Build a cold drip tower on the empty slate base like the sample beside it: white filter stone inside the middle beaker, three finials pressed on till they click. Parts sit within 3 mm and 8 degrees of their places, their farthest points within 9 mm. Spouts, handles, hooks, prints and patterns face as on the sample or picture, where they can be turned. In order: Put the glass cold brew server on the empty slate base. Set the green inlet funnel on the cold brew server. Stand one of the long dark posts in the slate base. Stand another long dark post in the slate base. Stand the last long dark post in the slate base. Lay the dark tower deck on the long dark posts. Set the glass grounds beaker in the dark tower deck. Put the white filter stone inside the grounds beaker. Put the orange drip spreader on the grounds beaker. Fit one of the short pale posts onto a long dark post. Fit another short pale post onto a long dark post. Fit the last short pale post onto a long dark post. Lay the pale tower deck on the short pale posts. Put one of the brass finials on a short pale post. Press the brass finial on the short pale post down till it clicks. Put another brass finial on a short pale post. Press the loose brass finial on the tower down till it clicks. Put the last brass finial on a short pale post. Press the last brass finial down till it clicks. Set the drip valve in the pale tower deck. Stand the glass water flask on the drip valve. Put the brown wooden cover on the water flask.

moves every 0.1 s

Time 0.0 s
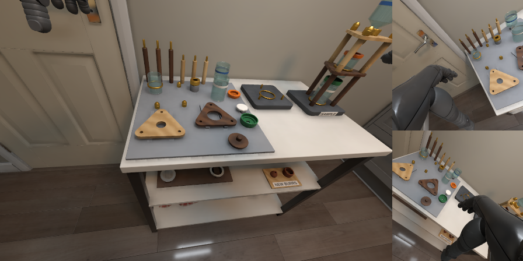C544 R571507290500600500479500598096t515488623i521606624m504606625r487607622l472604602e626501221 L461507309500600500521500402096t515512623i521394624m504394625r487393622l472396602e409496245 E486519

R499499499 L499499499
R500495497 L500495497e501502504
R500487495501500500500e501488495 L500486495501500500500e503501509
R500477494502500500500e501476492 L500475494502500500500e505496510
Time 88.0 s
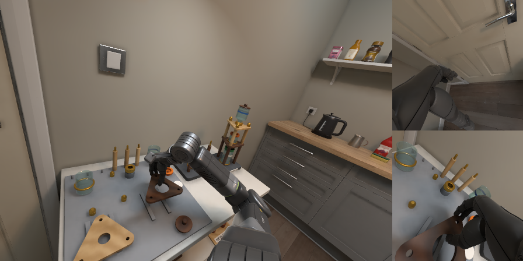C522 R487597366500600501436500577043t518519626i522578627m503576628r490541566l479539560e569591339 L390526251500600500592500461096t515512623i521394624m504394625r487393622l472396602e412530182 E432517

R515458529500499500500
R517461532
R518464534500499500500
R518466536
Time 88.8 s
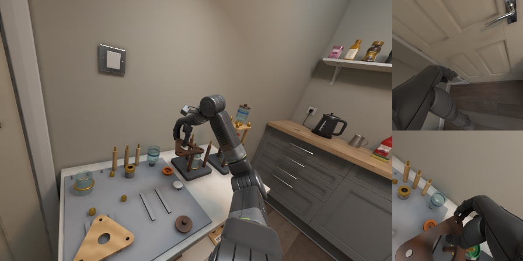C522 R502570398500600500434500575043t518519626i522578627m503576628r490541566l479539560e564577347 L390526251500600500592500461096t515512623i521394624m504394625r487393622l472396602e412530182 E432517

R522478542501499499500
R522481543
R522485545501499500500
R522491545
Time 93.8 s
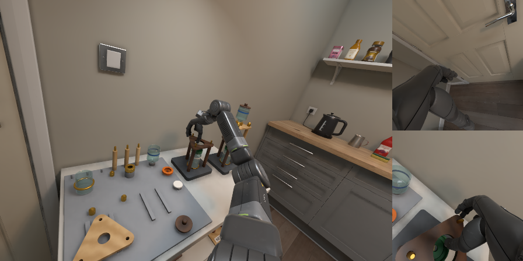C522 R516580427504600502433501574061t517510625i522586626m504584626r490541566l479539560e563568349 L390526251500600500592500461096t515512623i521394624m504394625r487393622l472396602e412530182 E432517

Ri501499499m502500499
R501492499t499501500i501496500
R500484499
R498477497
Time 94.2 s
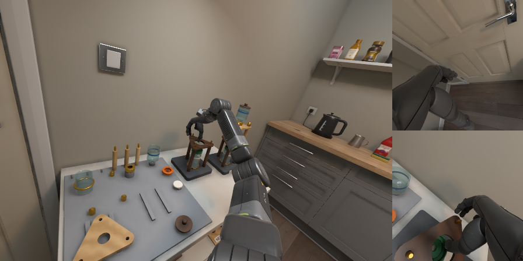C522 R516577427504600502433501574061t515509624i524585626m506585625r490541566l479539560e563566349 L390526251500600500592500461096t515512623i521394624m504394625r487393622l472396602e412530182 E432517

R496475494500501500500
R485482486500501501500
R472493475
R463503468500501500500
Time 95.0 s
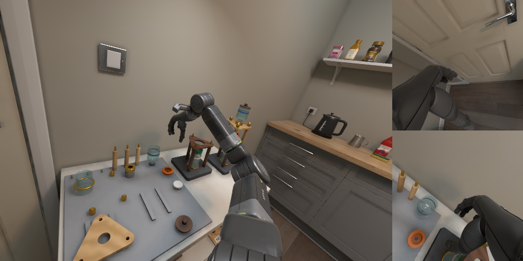C522 R492575407503600502435500576060t515509624i524584626m506584625r490541566l479539560e562565349 L390526251500600500592500461096t515512623i521394624m504394625r487393622l472396602e413530182 E432517

R458510465500501501500
R458510465
R458510465499502501500
R459511465
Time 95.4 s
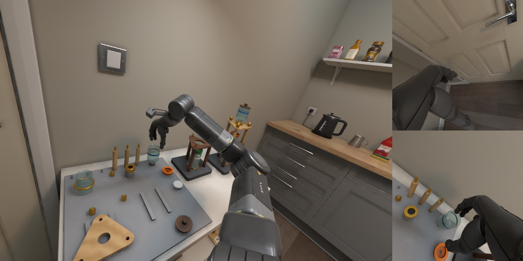C522 R474580393502600502436500577060t515509624i524584626m506584625r490541566l479539560e559559351 L390526251500600500592500461096t515512623i521394624m504394625r487393622l472396602e413530182 E432517

R459511464
R459511465500501501500
R459511465e472468503
R459511465500501501500e467470502
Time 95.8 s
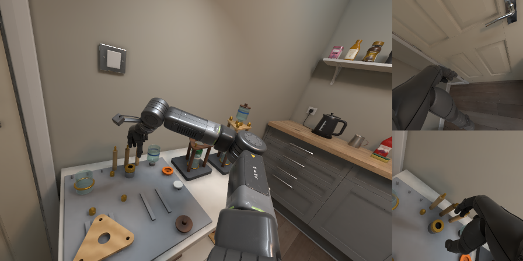C522 R457585379502600501437500578060t515509624i524584626m506584625r490541566l479539560e550545352 L390526251500600500592500461096t515512623i521394624m504394625r487393622l472396602e413530182 E432517

R459511465499501502500e462471500
R458511466499502502500e458472498
R458512465e453477496
R462510467500501501500
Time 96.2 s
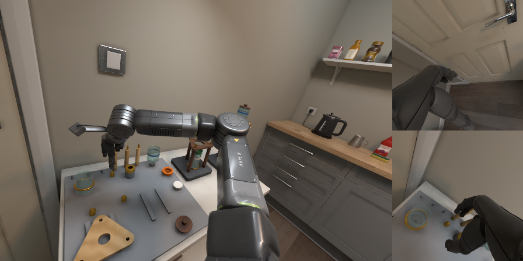C522 R438591365501600500439500579060t515509624i524584626m506584625r490541566l479539560e532533352 L390526251500600500592500461096t515512623i521394624m504394625r487393622l472396602e413530182 E432517

R466509471
R474506478500501501500
R483504484
R491501491
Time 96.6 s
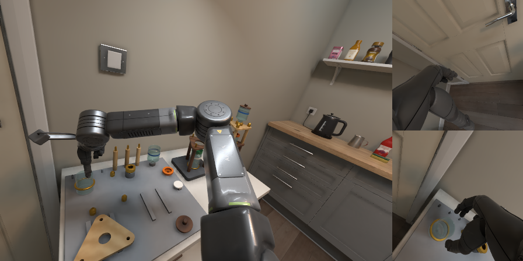C522 R427595355500600500440500580060t515509624i524584626m506584625r490541566l479539560e519528349 L390526251500600500592500461096t515512623i521394624m504394625r487393622l472396602e413530182 E432517

hold
hold
hold
hold
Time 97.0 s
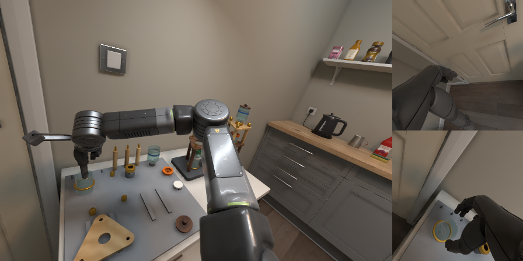C522 R426595354500600500440500580060t515509624i524584626m506584625r490541566l479539560e518528349 L390526251500600500592500461096t515512623i521394624m504394625r487393622l472396602e413530182 E432517

R501504499
R501510499
R501515499
R501516499
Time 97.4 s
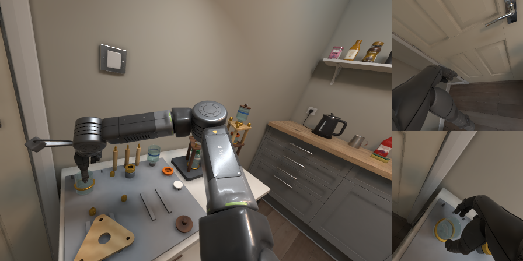C522 R426600355500600500440500580060t515509624i524584626m506584625r490541566l479539560e517529349 L390526251500600500592500461096t515512623i521394624m504394625r487393622l472396602e413530182 E432517

R501513498
R501509498
R500503499
hold
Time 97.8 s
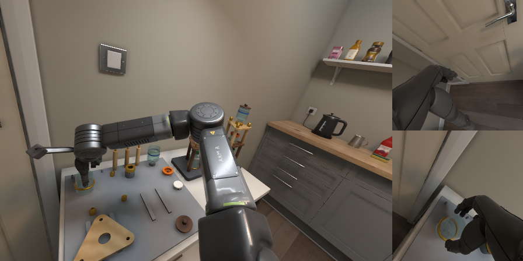C522 R426604354500600500440500580060t515509624i524584626m506584625r490541566l479539560e516531349 L390526251500600500592500461096t515512623i521394624m504394625r487393622l472396602e413530182 E432517

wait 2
Rt500505500i500496500m500495500
hold
Ri500496500m500495500
Rt500504500i500495500m500495500
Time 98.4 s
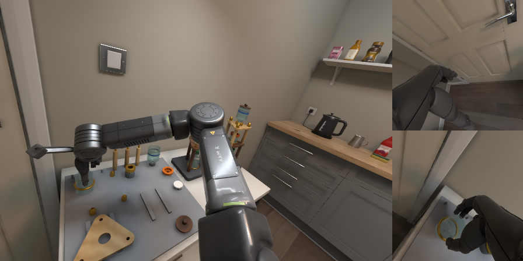C522 R426604354500600500440500580052t515513624i524580626m506580625r490541566l479539560e516531349 L390526251500600500592500461096t515512623i521394624m504394625r487393622l472396602e413530182 E432517

Rt500504500i500495500m500495500
Rt500504500i500495500m500495500
Rt500499500i500494500m500498500
R501499499t500501500i500498500m500499500
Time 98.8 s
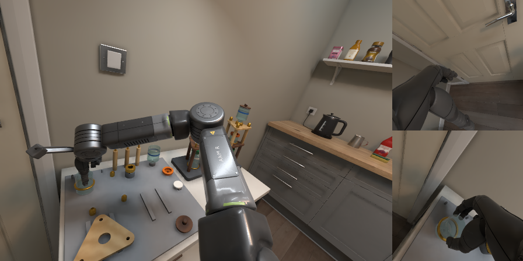C522 R426604354500600500440500580046t515514625i524575626m506576626r490541566l479539560e516531349 L390526251500600500592500461096t515512623i521394624m504394625r487393622l472396602e413530182 E432517

Rt500507499i500497499m500497499r500500499l500500499
Rt501514498i499495498m500495498r500500497l501500497
Rt501516497i499494498m500493498
Rt501515498i499493499r500500497l501501497
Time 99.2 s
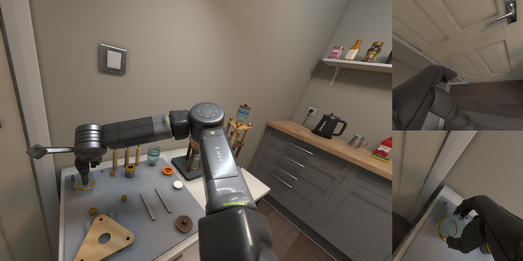C522 R426604354500600500440500580044t515516624i524575625m506575625r490541563l479539557e516531349 L390526251500600500592500461096t515512623i521394624m504394625r487393622l472396602e413530182 E432517

R501493499i499492499m500493498r500500497l501501497
R502484500
R508474504r500500497l500500498
R518466510
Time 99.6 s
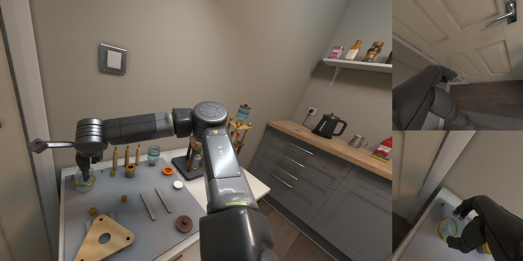C522 R428598355500600500440500580043t516517624i524574625m506575625r490541560l479540554e519529349 L390526251500600500592500461096t515512623i521394624m504394625r487393622l472396602e413530182 E432517

R529464516r500501497l500500498
R536465521
R539468524
R541469525m500493499r500501498l500501499e542522505
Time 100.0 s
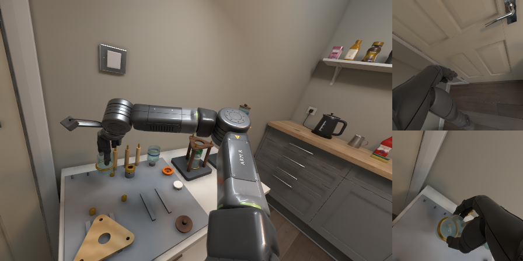C522 R441584364500600500440500580043t516517624i524574625m506574625r490541557l479540552e536532351 L390526251500600500592500461096t515512623i521394624m504394625r487393622l472396602e413530182 E432517

R542472525
R543474526
R543475527
R544476527t500515498r499501499l500501499
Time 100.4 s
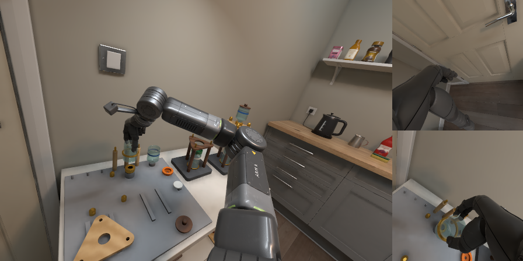C522 R459574375500600500440500580043t516516624i524574625m506574625r490542556l478541551e551544352 L390526251500600500592500461096t515512623i521394624m504394625r487393622l472396602e412530182 E432517

R544477527
R544478527
R545479528
R546480528
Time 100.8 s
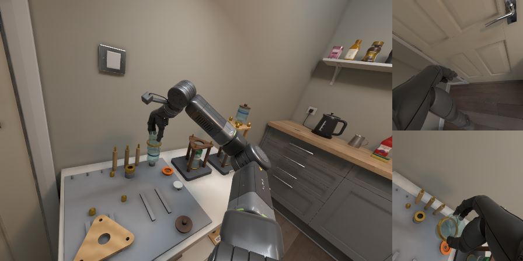C522 R477566387499600500439500580043t515516624i524574625m506574625r490543555l478542551e559556351 L390526251500600500592500461096t515512623i521394624m504394625r487393622l472396602e412530182 E432517

R546481528
R546482528
R546484529
R546485529
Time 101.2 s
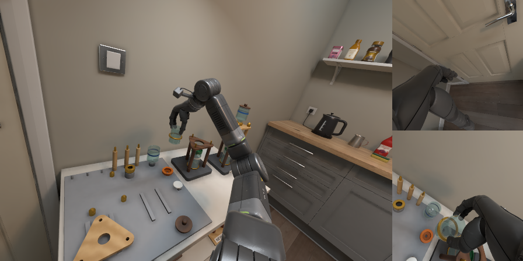C522 R496559400499600500439500580043t515517624i524574625m506574625r490543555l478542551e561563350 L390526251500600500592500461096t515512623i521394624m504394625r487393622l472396602e412530182 E432517

R547487529
R547490529
R545497528
R540504525
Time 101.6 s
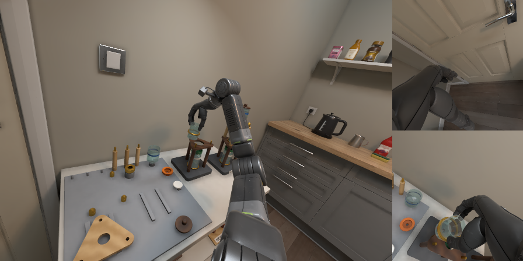C522 R516557412499600500439500580043t515517624i524574625m506574625r490543555l478542551e561564350 L390526251500600500592500461096t515512623i521394624m504394625r487393622l472396602e412530182 E432517

R529510517
R516512509
R506509503
R501503500
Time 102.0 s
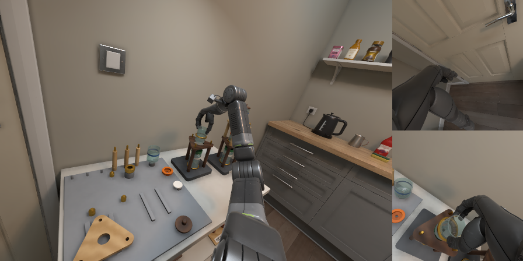C522 R524562417500600500440500580043t515517624i524574625m506574625r490543555l478542551e561568349 L390526251500600500592500461096t515512623i521394624m504394625r487393622l472396602e412530182 E432517

R500499498
hold
hold
R500499499
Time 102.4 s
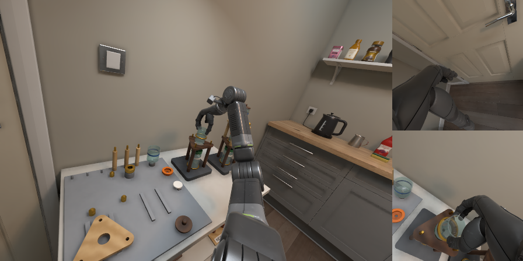C522 R524562417500600500440500580043t515517624i524574625m506574625r490543555l478542551e561569349 L390526251500600500592500461096t515512623i521394624m504394625r487393622l472396602e412530182 E432517

R500501500501500499500
R500503500501500498500
R500503499e504501498
R501502498
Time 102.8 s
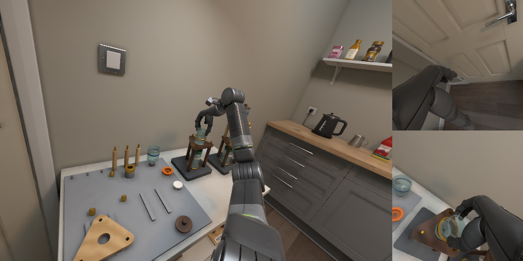C522 R524564417502600501440500580043t515517624i524574625m506574625r490543555l478542551e562569349 L390526251500600500592500461096t515512623i521394624m504394625r487393622l472396602e412530182 E432517

R501502498
R500502499
R500504499
R501504499
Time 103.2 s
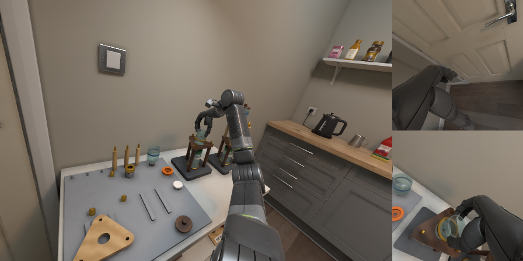C522 R524566417502600501440500580043t515517624i524574625m506574625r490543555l478542551e562570349 L390526251500600500592500461096t515512623i521394624m504394625r487393622l472396602e412530182 E432517

R501504499
R500504499t502515498
R500504499
R501504499
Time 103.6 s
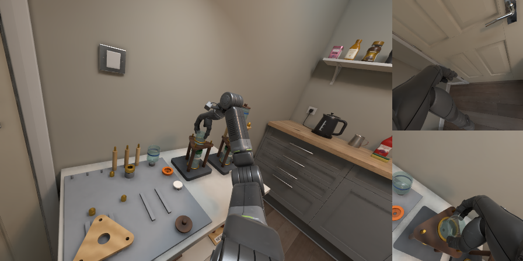C522 R524569418502600501440500580043t516517624i524574625m506574625r490543555l478542551e562572348 L390526251500600500592500461096t515512623i521394624m504394625r487393622l472396602e412530182 E432517

R501504498
R501504498
R500504499
R500503499
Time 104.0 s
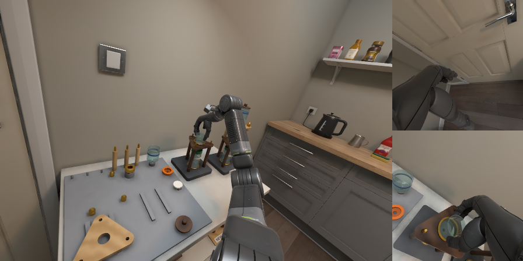C522 R524571418502600501440500580043t516517624i524574625m506574625r490543555l478542551e563574348 L390526251500600500592500461096t515512623i521394624m504394625r487393622l472396602e412530182 E432517

R501503498
R501504499
R501498499
hold
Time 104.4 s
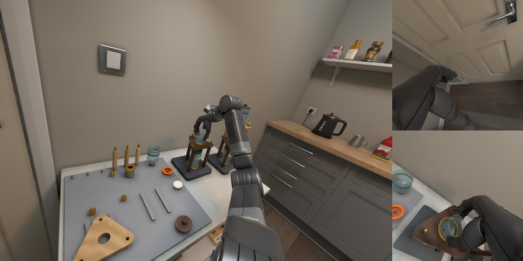C522 R524571418502600501440500580043t516517624i524574625m506574625r490543555l478542551e562575348 L390526251500600500592500461096t515512623i521394624m504394625r487393622l472396602e412530182 E432517

hold
hold
hold
Rt500515497i500493499
Rt500509499i500496500m500495499
